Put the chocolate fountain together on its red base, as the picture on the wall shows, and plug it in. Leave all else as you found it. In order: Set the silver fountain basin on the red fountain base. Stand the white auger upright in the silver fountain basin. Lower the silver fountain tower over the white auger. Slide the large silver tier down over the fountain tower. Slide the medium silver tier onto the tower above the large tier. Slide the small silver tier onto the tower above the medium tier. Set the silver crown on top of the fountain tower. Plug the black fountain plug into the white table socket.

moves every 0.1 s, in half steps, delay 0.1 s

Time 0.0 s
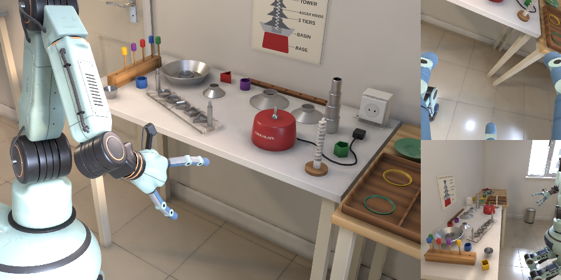C532 R485667477551564558571508430142t500418647i571541647m429541647e420574501

hold
R500496500
R500484500e498484499
R500470500e497468495
R500458500e495458497
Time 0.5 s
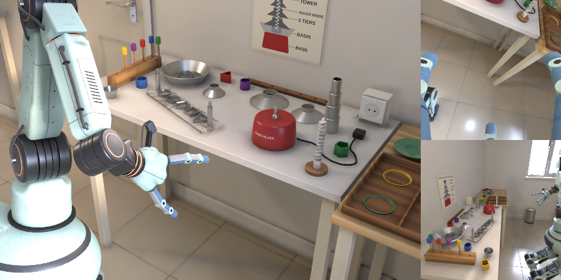C532 R485664477551564558571508430142t500418647i571541647m429541647e420573501

R500450500e492458502
R500448500e492458502
R501454502e496458499
R501458502e498458499
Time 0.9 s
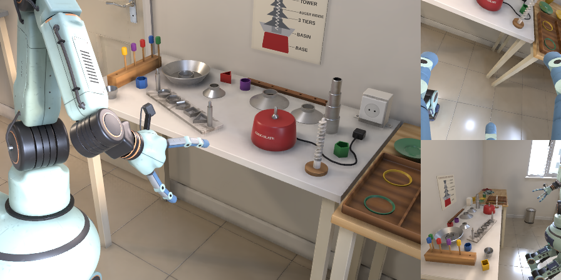C532 R485654477551564558571508430142t500418647i571541647m429541647e418564501

R500458500e498458499
R500458500e498458499
R500458500e499458498
R502458499e499458496
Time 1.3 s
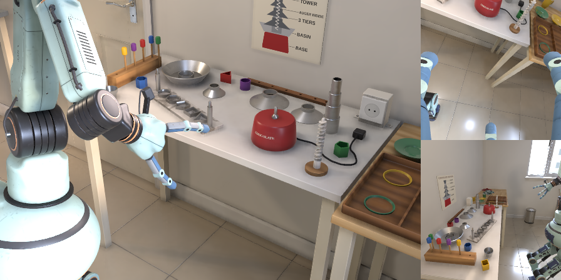C532 R485644477551564558571508430142t500418647i571541647m429541647e417554501

R500464500e500458494
R500474500e505456488
R500488500
R500498500
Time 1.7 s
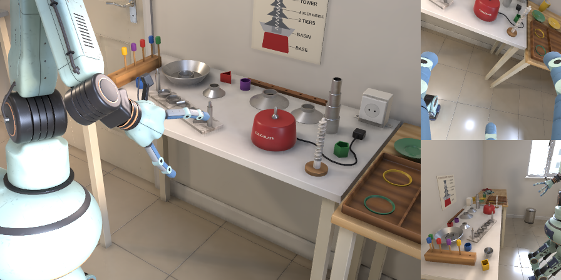C532 R485637477551564558571508430142t500418647i571541647m429541647e418545500

hold
hold
hold
hold
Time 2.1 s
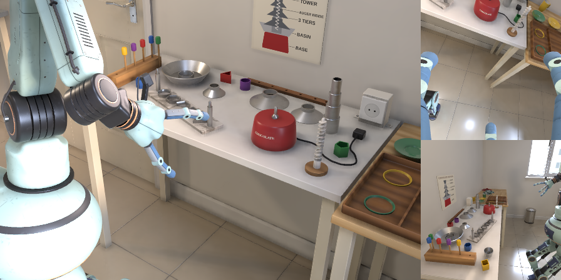C532 R485638477551564558571508430142t500418647i571541647m429541647e418544499

B505499499
B515497496
B528494493
B539492491
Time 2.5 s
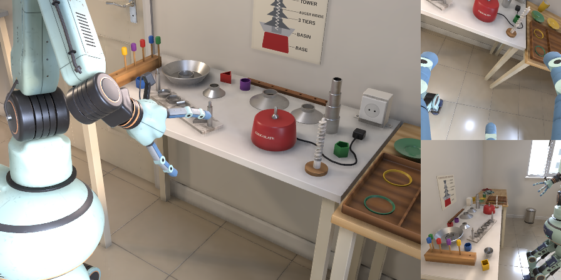C532 R487637479551563558570508429142t500418647i571541647m429541647e420544501

B548490489
B555489487
B560488486
B563487485
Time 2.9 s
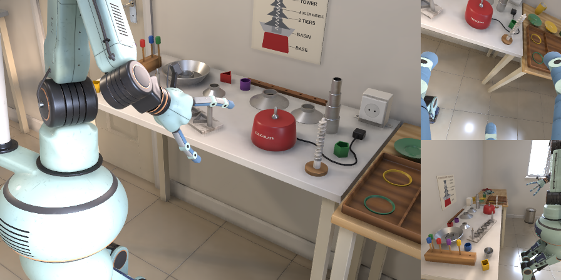C532 R501637493553564556567508427142t500418647i571541647m429541647e433544516

B564486485
B563486486
B558488487
B552489487
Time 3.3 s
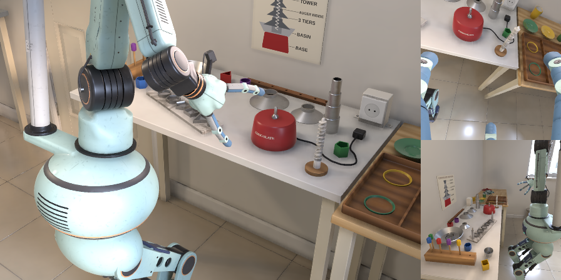C532 R520637510556564553564508424142t500418647i571541647m429541647e452544536

B544491489
B534493492
B524495495
B512497497
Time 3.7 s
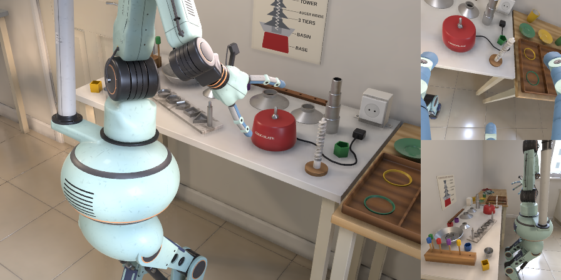C532 R532637521557564551562508422142t500418647i571541647m429541647e466544549

hold
hold
hold
hold
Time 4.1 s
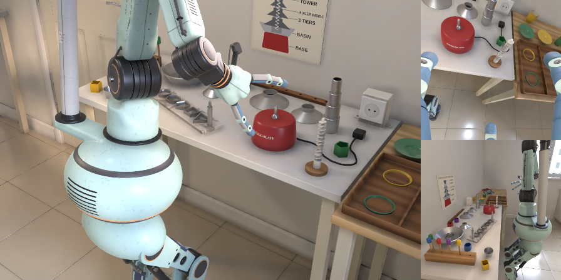C532 R532637521557564551562508422142t500418647i571541647m429541647e469544551

hold
hold
hold
R515498496495496503500t500507500i494497500m506497500
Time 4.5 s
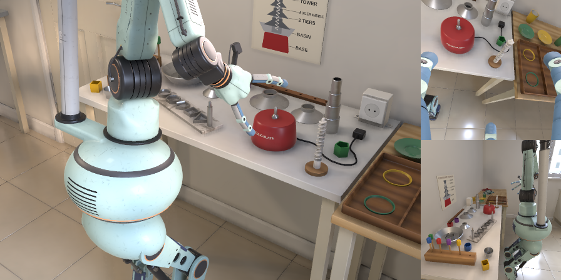C532 R533637521557564551562508422142t500418647i571541647m429541647e468544551

R537498490489490507500t500512500i490494500m510494500
R566498491481488505500t500511500i490494500m510494500
R590500495473488501500t500509499i491495499m509495499
R599502513469492494500t500506500i491495500m509495500
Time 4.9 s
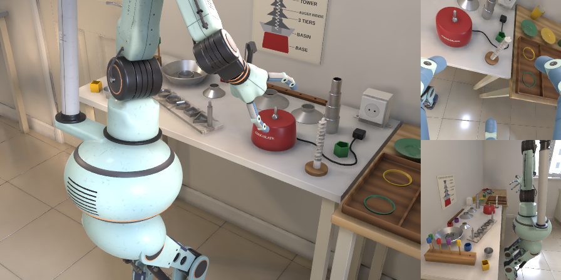C532 R543637520551571548567502426124t500430647i560535647m440535647e471545550

R595506533469496485500t500505500i490495500m510495500
R583508557471494485500t500505500i490494500m510494500
R570512577474490488500t500507500i491494500m509494500
R553516592478486493500t500508500i496498500m504498500
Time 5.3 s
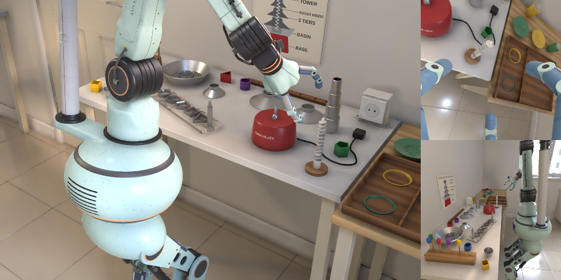C532 R562639528555576535571481432102t500437647i549528647m451528647e474545554

R537520602481484497500t500508500i496498500m504498500
R520520607481484497500t500508500i498499500m502499500
R506520608481482499500i487492498m514492498
R495520607484480500500t500501500i499499500m501499500
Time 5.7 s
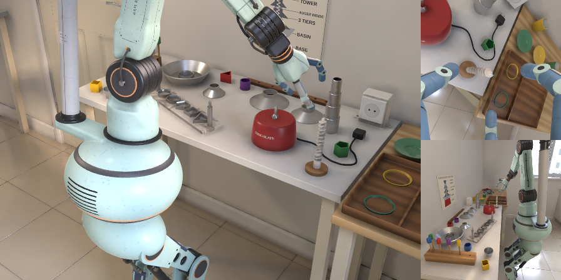C532 R569644550553580529577469444088t500447647i544526647m456526647e472545560

R489520606485480500500t500501500i498498500m502498500
R482520606487480499500i505503501m494503501
R478520605488478501500
R473520602488478501500i503502500m497502500
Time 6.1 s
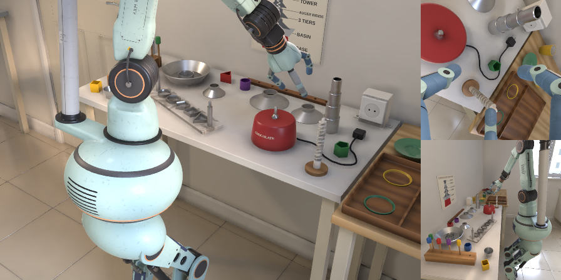C532 R566648573548583527584464460083t500449647i542524647m458524647e467545564

R471520601490478501500
R466520600492478502500
R464520600492478502500
R460520599492478502500
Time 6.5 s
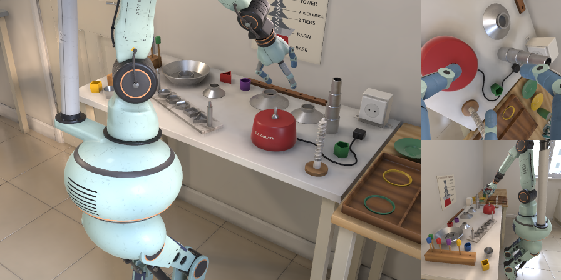C532 R559653595543586528590462478086t500449647i544525647m456525647e466545566

R457520598494478502500
R455520597495478503500
R454520595497478503500
R453520595496478501500
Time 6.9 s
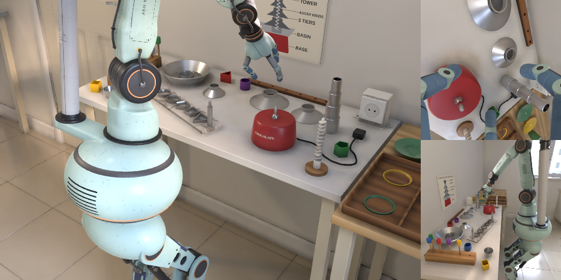C532 R550657615537588529593462495086t500449647i544525647m456525647e467545568

R449520596496476501500
R446520595497476503500
R446522593497478503500
R445520591499478502500
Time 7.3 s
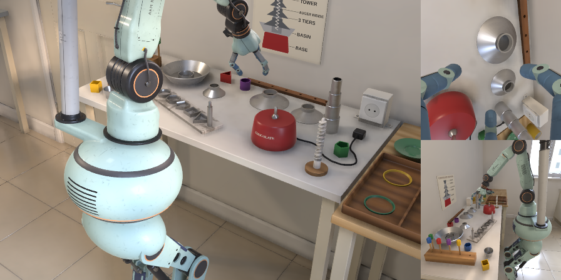C532 R539662636532589532592463512086t500449647i544525647m456525647e471547573

R443520591499476502500
R441522590498476501500
R440522588498478501500
R440520586499478502500
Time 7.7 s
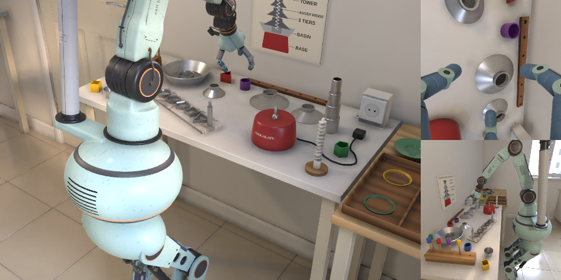C532 R526667655526590535589464528086t500449647i544525647m456525647e474550582

R438520587499476502500
R438522587497476503500
R437522585496478501500
R435522583496478501500
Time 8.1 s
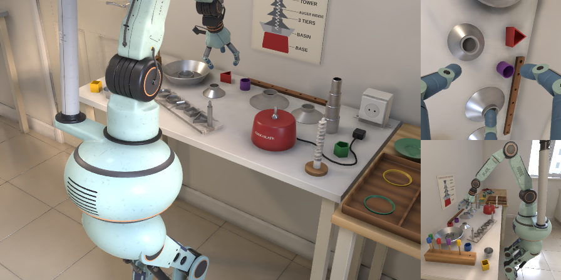C532 R513671674518592536583466544086t500449647i544525647m456525647e475554592

R433522584496476501500
R432520582496476501500
R432520582494478502500
R432520582494478502500
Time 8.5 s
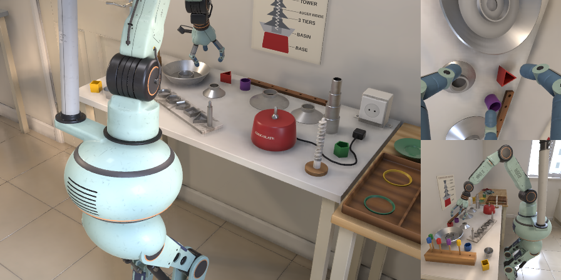C532 R498676692512593535575468559086t500449647i544525647m456525647e474561605

R432522580494478502500
R433522575494478500500
R434520573494478500500
R447514559496482499500
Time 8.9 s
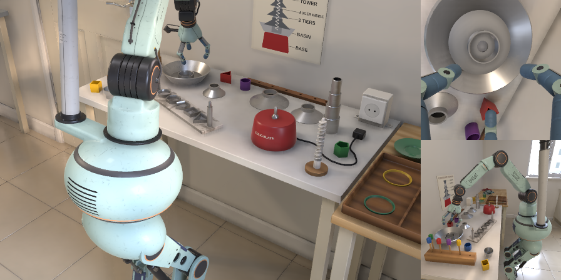C532 R483680709507595531564472572086t500449647i544525647m456525647e470570618

R464510543498488501500
R481506522
R493502506500498500500
R500500500
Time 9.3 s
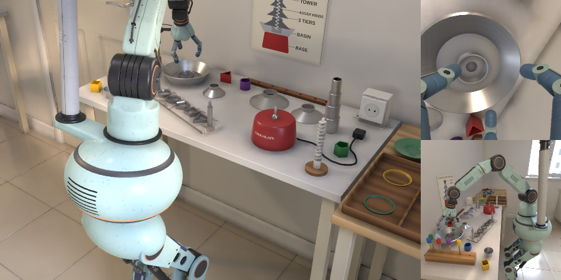C532 R476682717505596529558474577086t500449647i544525647m456525647e467577625

hold
R502502499
R501510498492500502500
R503520495485500504500
R505530495480500503500
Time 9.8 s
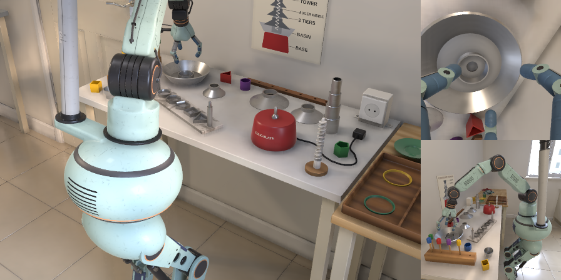C532 R476683716504596527558476578086t500449647i544525647m456525647e467579626

R506536492476500502500
R506540490472500503500
R506542492472500505500
R505550495482500503500
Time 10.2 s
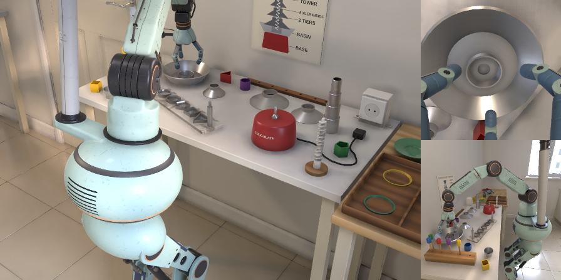C532 R477690714502600509558491581086t500449647i544525647m456525647e468588632

R501554498490500501500
R499546498
R500532500
R500516500
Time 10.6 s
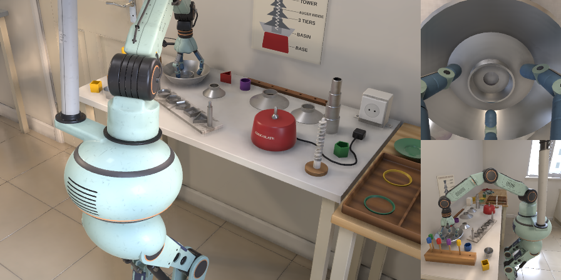C532 R478701713500600500558500581086t500449647i544525647m456525647e469598638

hold
hold
Rt500506500i495497500m505497500
Rt500512500i490494500m510494500
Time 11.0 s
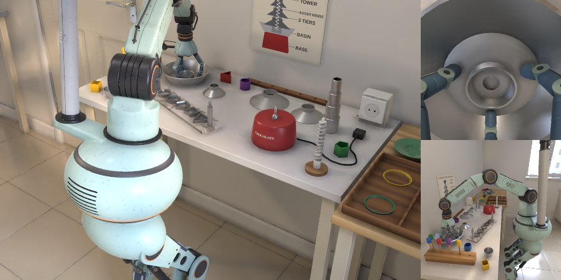C532 R478703713500600500558500581086t500449647i544525647m456525647e469599638

Rt500512500i490494500m510494500
Rt500502500i497498500m503498500
Rt500510498i487493497m513493497
Rt500519495i476487492m523487492
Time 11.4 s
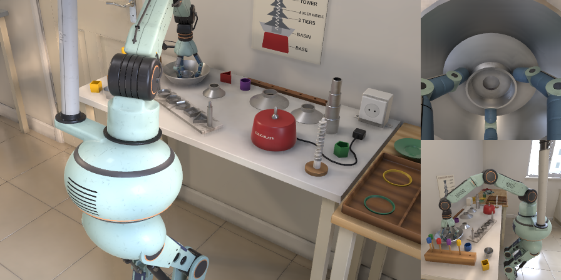C532 R478703713500600500558500581066t500459647i536520647m465520647e469599638

R500498500t500526491i469482486m531483486
R500484500m528484488
R500470500i471482487
R500462500t500523492
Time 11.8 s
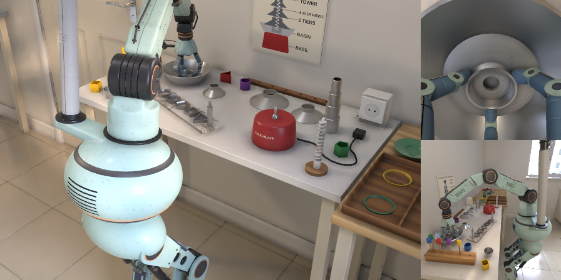C532 R478701714500600500558500581059t500463646i533520646m468518646e469598638

R500464500
R500476500
hold
hold
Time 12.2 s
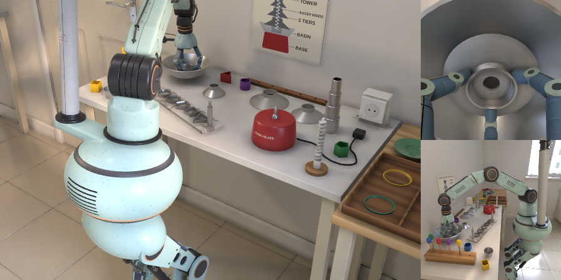C532 R478695713500600500558500581059t500463646i533520646m468518646e469595636

hold
R508478490
R514460476
R529450451
R544452431i471481487
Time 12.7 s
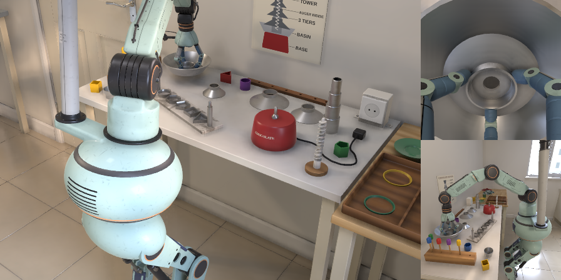C532 R479691711500600500558500581059t500463646i533520646m468518646e470591634

R553454418
R554460414
R555466411
R557468411
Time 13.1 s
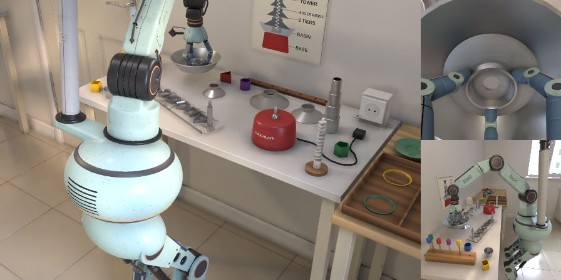C532 R490682694500600501558499581059t500463646i533520646m468518646e474575621

R557470409
R557472409
R557476411i472480487m528485488
R557478409
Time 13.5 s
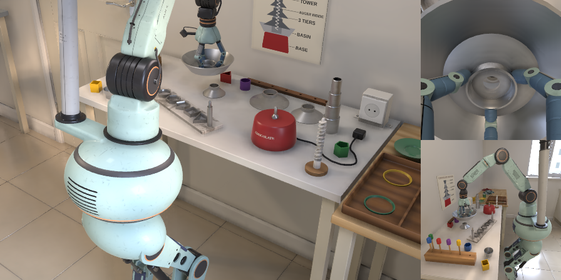C532 R502676675500600501558499581059t500463646i533520646m468518646e478564608

R557478411
R559478408
R559480408
R557482409
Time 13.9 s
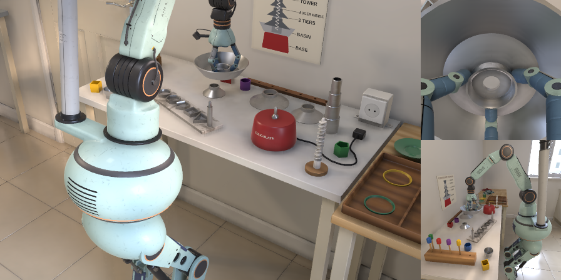C532 R515672655500600501558499581059t500463646i533519646m469519646e479557595

R557484409
R557486409
R559488408
R559488408
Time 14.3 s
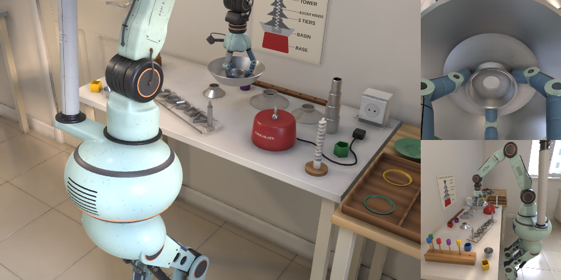C532 R527669635500600501558500581059t500463646i533519646m469519646e480553585

R560490406
R559492408
R559494408
R559496408
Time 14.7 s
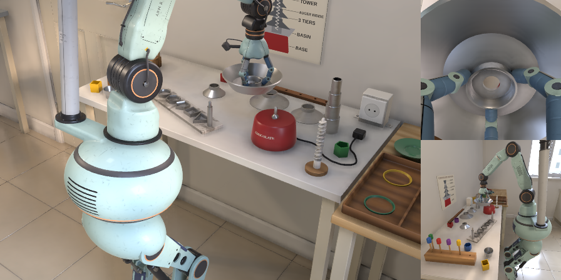C532 R539667615500600501558499581059t500463646i533519646m469519646e482551578

R557502409
R554510415
R543518435
R528522457
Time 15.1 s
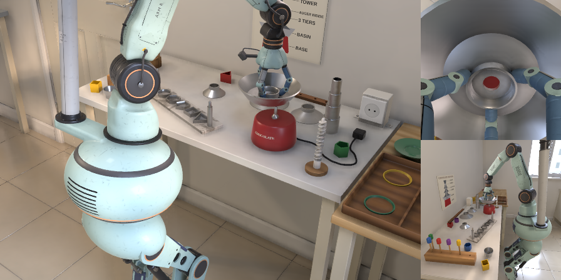C532 R551668595500600501558499581059t500463646i533519646m469519646e487552574

R513514480
hold
R500498500
hold
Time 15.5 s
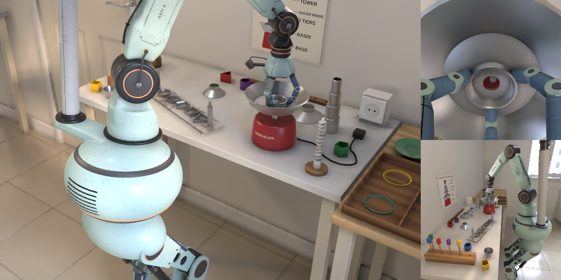C532 R555671589500600500558500581059t500463646i533519646m469519646e491553573

R501500502
R503510503
R503520505501500502500
R501530504m527484488
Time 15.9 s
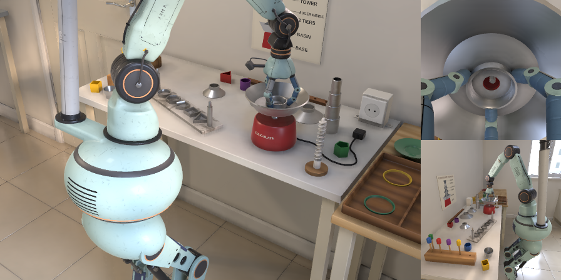C532 R556673590500600500558500581059t500463646i533519646m469519646e491554574

R501536502
R500530500
R498522499
R498518499
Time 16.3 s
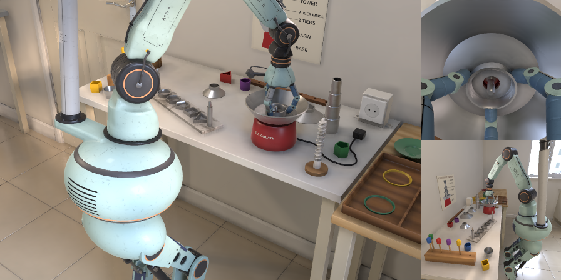C532 R556680590499600500558500581059t500463646i533519646m469518646e496556575

R500516500
hold
hold
hold
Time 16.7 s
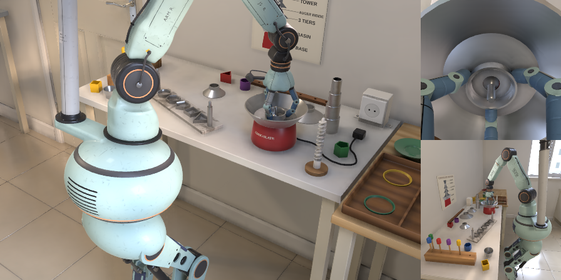C532 R556682590499600500558500581059t500462646i533519646m469518646e498557576

R500500500t500518495i477485491m520487492
R500498500t500506499i492495498m507496498
Rt500499500i501500500m499501500
Rt500497500i503502500m498502500
Rt500496500i504502500m496502500
Rt500490500i508505500m490505500
Rt500492500i506504500
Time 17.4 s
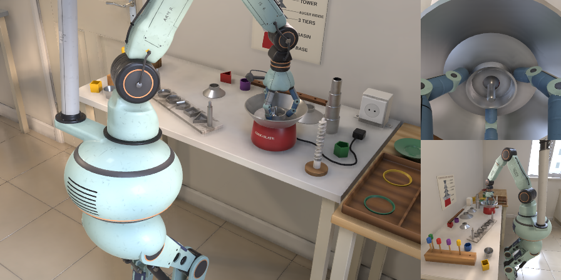C532 R556682590499600500558500581067t500458646i537521646m466520646e498557576

Rt500495500m494503501
R500496500i501501500
R500476500
R499454498t500506500i495497500m505497500
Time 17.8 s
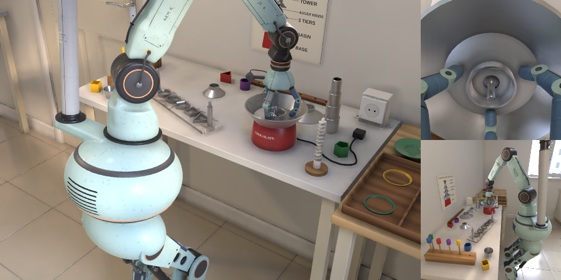C532 R556681590499600500558500581081t500451646i542524646m458524647e497557576

R502442493501500496500t500512500i490494500m510494500
R509438481503500489500t500512500i490494500m510494500
R524446457503500481500t500512500i490494500m511494500
R538456432504500474500t500503499i496498499m504498499
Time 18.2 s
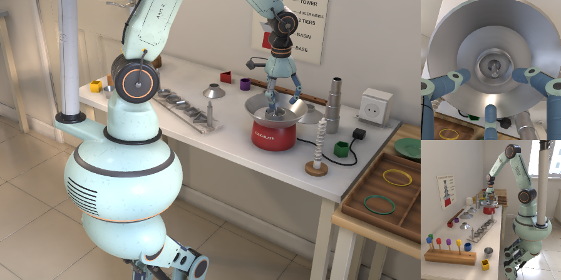C532 R557669587505600502558495581060t500463647i533519646m467519647e490553573

R547462418505500470500t500510497i487492496m514492495
R549466413502502468500t500502500i497498500m504498499
R551468412498502469500t500511498i488493497m513493496
R551470412495502472500t500498502i503501502m497502502
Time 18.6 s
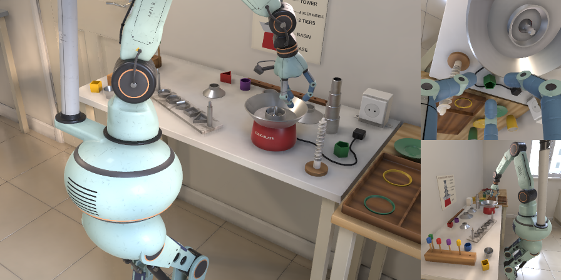C532 R568661570527596505556480580041t500470645i525514645m476514644e483549567

R552470414492502486500t500506499i492495498m507496499
R551470418492502500500t500495502i505503502m493504503
R543476435494500508500
R533484452495500512500i506504502
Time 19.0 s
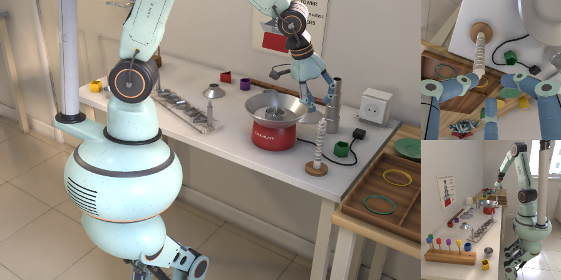C532 R579654552534594500555480581037t500472646i522513645m478513645e485549563

R516492475
Rm499500500
hold
hold
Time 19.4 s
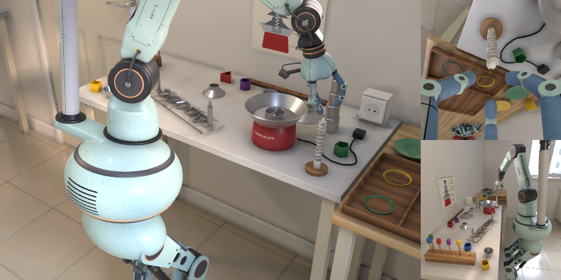C532 R582652547530595499556484581046t500469647i526515647m473516647e489551561

R502508499500500506500
R502518501500500515500
R505528503501500520500
R505532505502500524500
